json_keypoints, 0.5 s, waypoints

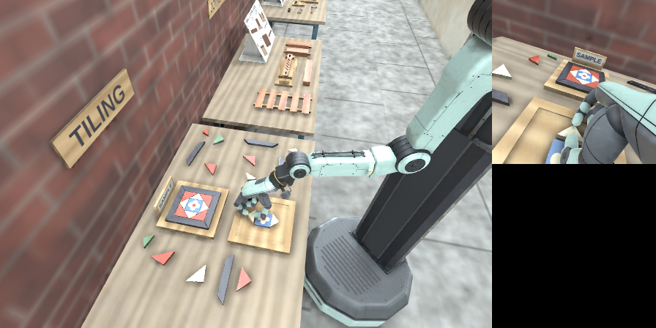R 574 -200 25, 25 23 -94, 67 -74 0, 10, tips 23 35 130, 24 73 132, 8 54 76, -13 51 67. Base. Camera 861 268 894, -34 -59 -74, -87 50 0
{"arm": {"points": [543.8, -227.5, 137.3, 564.4, -188.9, 24.6, 584.2, -210.9, 24.5], "thumb": [22.8, 34.7, 129.7], "index": [24.4, 73.3, 131.9], "middle": [8.4, 53.6, 76.0], "ring": [-13.4, 51.3, 67.2]}, "base": [0.0, 0.0, 0.000]}

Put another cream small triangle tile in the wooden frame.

{"arm": {"points": [539.7, -225.1, 135.2, 564.2, -190.4, 22.6, 577.4, -205.5, 22.6], "thumb": [22.3, 40.8, 126.7], "index": [25.7, 64.9, 128.0], "middle": [8.4, 53.6, 75.9], "ring": [-13.3, 50.4, 67.6]}, "base": [0.1, 0.0, 0.000]}
